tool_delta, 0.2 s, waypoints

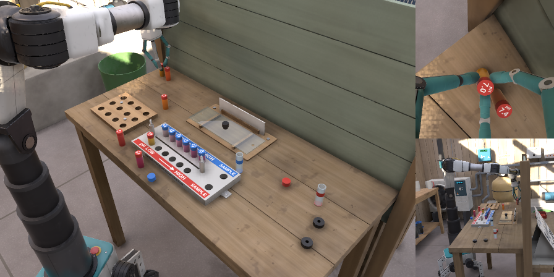R -226 766 1412, 12 99 11, 92 -6 -39, 17, tips 0 -15 199, 12 7 199, -13 8 199. Base. Camera 814, -2 64 77, 100 4 0

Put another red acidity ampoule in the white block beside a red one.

R510505431500500500485t500512496i485491494m516490493 B500501500
